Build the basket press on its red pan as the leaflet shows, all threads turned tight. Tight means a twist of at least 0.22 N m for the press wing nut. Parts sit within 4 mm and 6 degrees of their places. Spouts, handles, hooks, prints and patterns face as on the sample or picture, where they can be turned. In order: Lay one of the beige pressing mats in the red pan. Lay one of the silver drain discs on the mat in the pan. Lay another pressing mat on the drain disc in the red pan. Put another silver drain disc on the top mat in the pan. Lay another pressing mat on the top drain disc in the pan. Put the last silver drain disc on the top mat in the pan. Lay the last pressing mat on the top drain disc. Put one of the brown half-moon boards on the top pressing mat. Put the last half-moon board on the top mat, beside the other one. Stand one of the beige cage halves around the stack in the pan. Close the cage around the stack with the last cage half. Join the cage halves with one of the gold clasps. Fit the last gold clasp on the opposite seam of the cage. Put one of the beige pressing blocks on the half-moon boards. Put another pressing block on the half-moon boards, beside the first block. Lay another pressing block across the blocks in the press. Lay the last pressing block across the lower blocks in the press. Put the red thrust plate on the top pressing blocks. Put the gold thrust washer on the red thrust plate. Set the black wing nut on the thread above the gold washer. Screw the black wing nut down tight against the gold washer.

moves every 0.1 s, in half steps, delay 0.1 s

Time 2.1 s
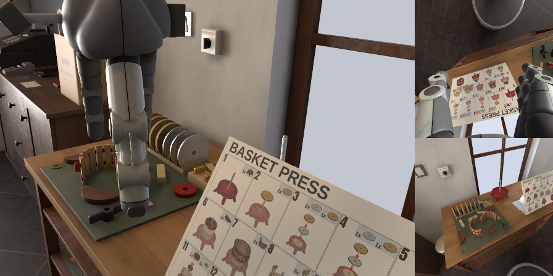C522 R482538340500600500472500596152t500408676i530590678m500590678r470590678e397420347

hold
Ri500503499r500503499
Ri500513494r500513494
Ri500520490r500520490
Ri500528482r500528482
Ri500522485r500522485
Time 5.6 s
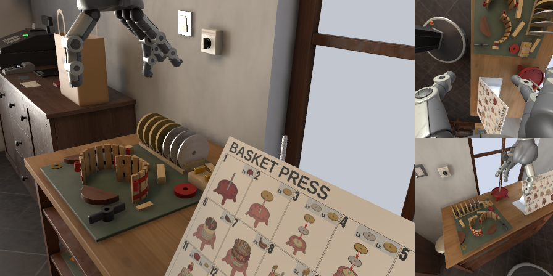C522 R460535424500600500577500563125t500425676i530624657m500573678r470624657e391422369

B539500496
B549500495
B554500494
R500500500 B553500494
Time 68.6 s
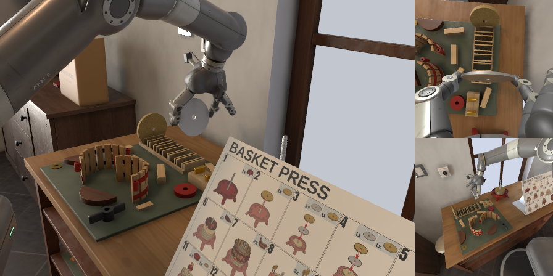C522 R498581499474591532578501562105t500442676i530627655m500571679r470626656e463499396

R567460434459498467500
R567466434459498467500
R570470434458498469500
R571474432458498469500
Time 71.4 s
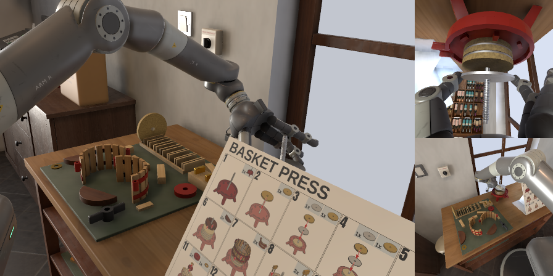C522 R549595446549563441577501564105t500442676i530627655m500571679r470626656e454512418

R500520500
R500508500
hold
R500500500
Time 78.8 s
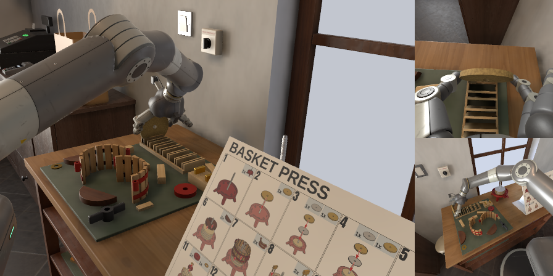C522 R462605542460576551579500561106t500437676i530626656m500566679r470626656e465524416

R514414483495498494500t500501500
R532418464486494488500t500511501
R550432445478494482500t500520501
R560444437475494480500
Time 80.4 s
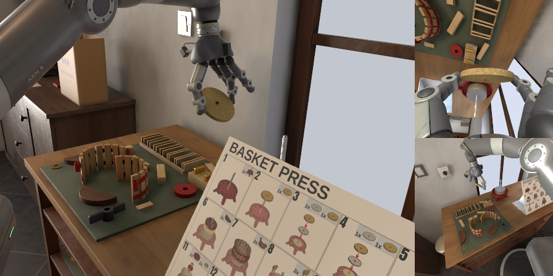C522 R513567487516598487565499576105t500441676i530626656m500570679r470626656e451502412

R571488422474492470500
R571490422474492470500e492478480
R569494424476492469500
R571496422476492469500
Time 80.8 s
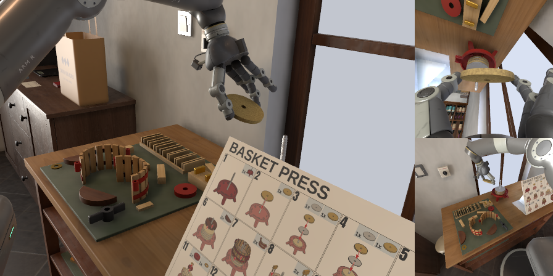C522 R529564470538588472560500580105t500441676i530626656m500570679r470626656e448496408

R568498423477492470500
R566504426479492471500
R561508433480492472500
R543514452486494478500
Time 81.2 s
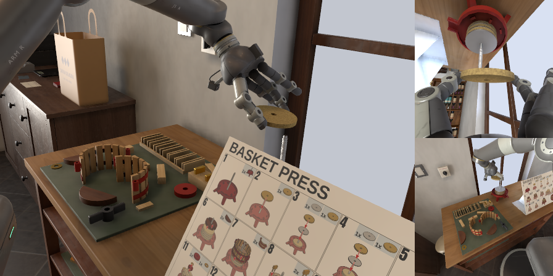C522 R545564453558572462555500583105t500441676i530626656m500570679r470626656e446491404

R525518471492496487500
R511514488495498494500
R503506495
hold
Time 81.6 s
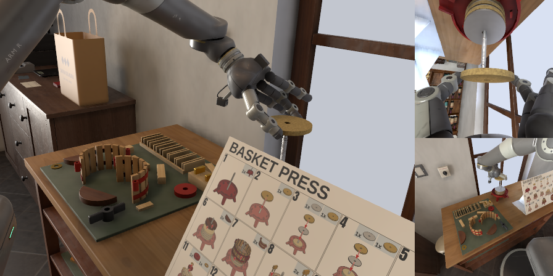C522 R550567447565564459553500585105t500441676i530626656m500570679r470626656e445491403

hold
R497510491500498500500
R493522485502498501500
R495524489
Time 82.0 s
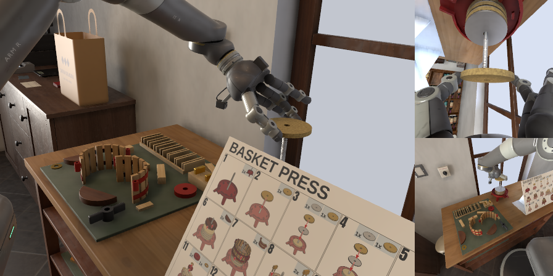C522 R549568446565564460552500585105t500441676i530626656m500570679r470626656e445490403

R498528496
R500546500
R500560500
R500572500
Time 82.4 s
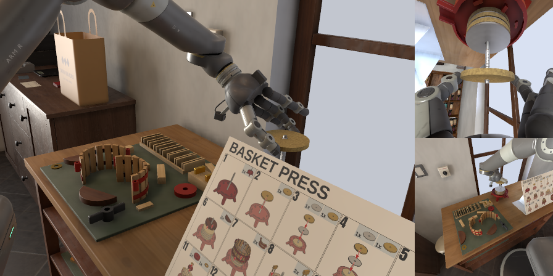C522 R549577445565565460552500585105t500441676i530626656m500570679r470626656e446491403

R498578499
R500566500e519524511
R500550500
R501534498
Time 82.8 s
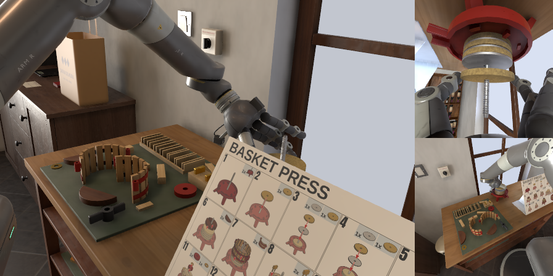C522 R549592445565565460553500585105t500441676i530626656m500570679r470626656e450497407

R500520500
R498510499
hold
hold
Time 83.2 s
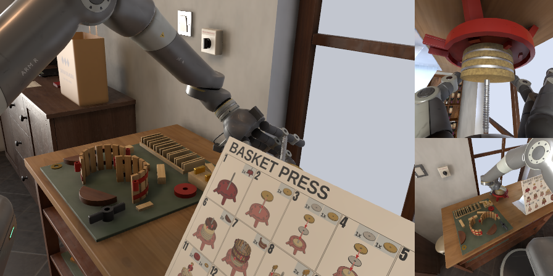C522 R549597445565565460553500585105t500441676i530626656m500570679r470626656e451499408

hold
R500500500t500497500m500482501
Rt500499500m500494501
Rm500501500
R499498497t500501500m500504500
R501484498t500499500m500505500
R500466500t500497500m500504500
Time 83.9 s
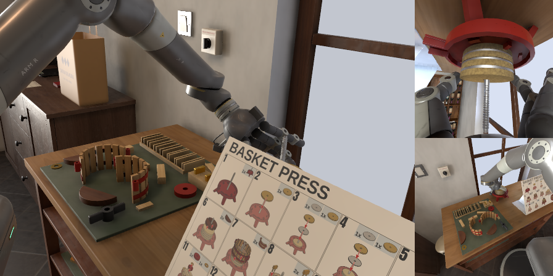C522 R549596445565565460552500585110t500438675i530626656m500571679r470626656e451499408

R499450502t500496500
R498444499t500490501i500499501m500501500r500499501
R498454499t500490500m500498499
R500466500t500491500
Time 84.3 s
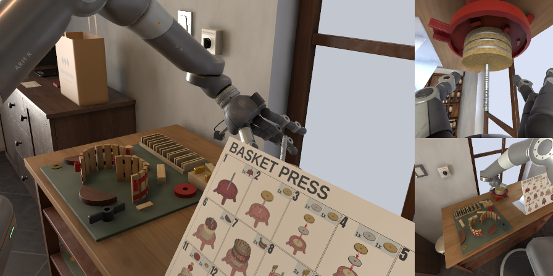C522 R549587445565565460552500585117t500435676i530626656m500575679r470626656e449495405

R500482500
hold
hold
Rt500499500
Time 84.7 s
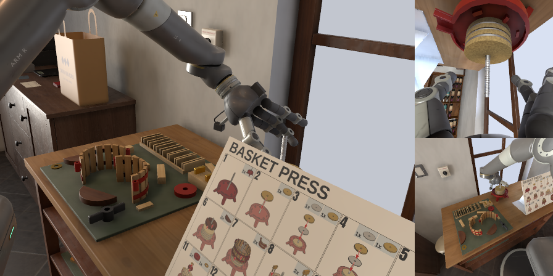C522 R549582445565565460552500585123t500426676i530625657m500573678r470625656e448493404

Rt500511500i500495504m500490500r500495504
Rt500524503i500486511m500489501r500485512
Rt500524502i500485511m500489500
Rt500521501i500485511m500493500r500485511
Rt500513499i500484510r500484510
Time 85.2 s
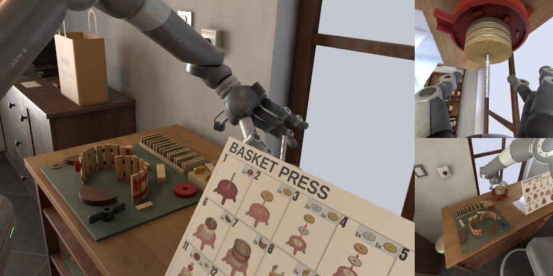C522 R549582445565565460552500585097t500443678i530615665m500563679r470615665e448493404

Rt500510498i500484509r500484509
Rt500506498i500483508r500483509
Ri500483507r500483508
Ri500483507r500483507
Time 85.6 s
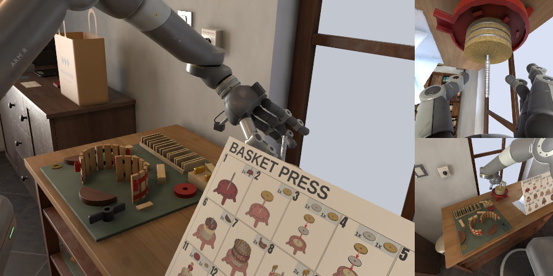C522 R549582445565565460552500585080t500456677i530596676m500559678r470597676e448493404

Ri500482506r500487505
Ri500485504r500491503
Rr500494501
Rt500501500i500493501
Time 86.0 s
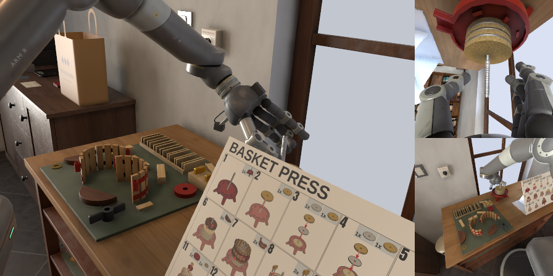C522 R549582445565565460552500585077t500458676i530576683m500559678r470580683e448493404

R498498499t500501500i500493500r500496500
R486490500503500502500t500500499i500494500r500495500
R467480502505498506500t500499500i500494500r500494501
R438480501508498510500i500494500r500493501
